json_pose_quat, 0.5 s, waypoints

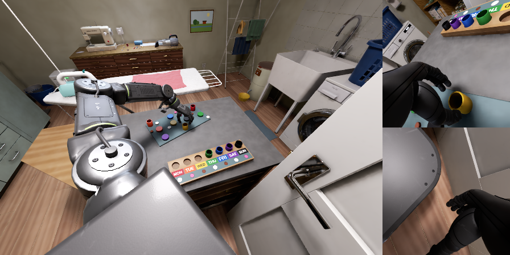R 41 -261 355, -49 -8 -87, 87 -2 -49, 81, tips 13 -10 103, 18 89 104, 3 90 105, -11 90 102, -24 88 86. L 430 479 845, 0 0 -100, -67 75 0, 42, tips 12 -12 104, 20 -67 105, 5 -67 105, -9 -34 56, -18 -33 50. Base. Head 48 47. Camera 104 61 1363, 46 51 -73, 74 -67 0
{"right": {"position": [0.041, -0.261, 0.355], "rotation": [0.147, -0.684, -0.683, 0.208], "gripper": 0.081, "thumb": [0.013, -0.010, 0.103], "index": [0.018, 0.089, 0.104], "middle": [0.003, 0.090, 0.105], "ring": [-0.011, 0.090, 0.102], "little": [-0.024, 0.088, 0.086]}, "left": {"position": [0.430, 0.479, 0.845], "rotation": [0.000, -0.356, 0.935, -0.001], "gripper": 0.042, "thumb": [0.012, -0.012, 0.104], "index": [0.020, -0.067, 0.105], "middle": [0.005, -0.067, 0.105], "ring": [-0.009, -0.034, 0.056], "little": [-0.018, -0.033, 0.050]}, "base": [0.000, 0.000, 0.000], "head": [0.840, 0.817]}

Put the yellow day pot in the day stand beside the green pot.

{"left": {"position": [0.430, 0.479, 0.818], "rotation": [0.001, -0.356, 0.935, 0.000], "gripper": 0.033, "thumb": [0.012, -0.017, 0.104], "index": [0.020, -0.062, 0.105], "middle": [0.005, -0.062, 0.105]}}
